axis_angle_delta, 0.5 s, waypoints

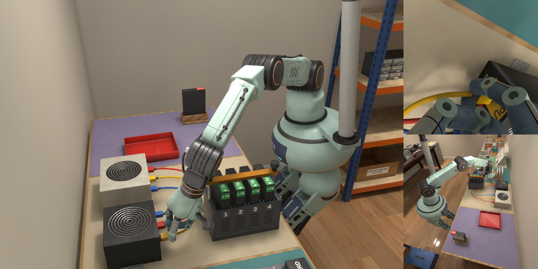R 540 470 58, 33 -4 -94, 94 -4 33, 17, tips 0 29 102, 8 2 146, -12 3 146. Base. Camera 603 1166 757, -18 -85 -49, -98 21 -2

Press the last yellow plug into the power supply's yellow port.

position: 0.7 0.0 -0.3; rotation: -0.07 -1.00 0.02 0.3; gripper: 1.9; thumb: 0.0 0.0 0.0; index: 0.0 1.2 0.0; middle: 1.5 0.7 0.0
base: 0.0 0.0 0.0
